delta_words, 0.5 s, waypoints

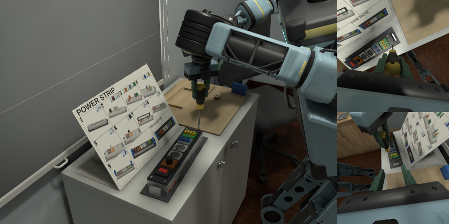R 161 503 1186, -37 62 -70, -89 0 46, 46. L 102 539 1031, -1 100 1, 94 1 35, 33. Base. Camera 753, -1 51 86, 100 2 0

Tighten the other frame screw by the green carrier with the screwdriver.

R right 0 tipaway 0 L right 1 down 2 cw 61 close 33 B500500500
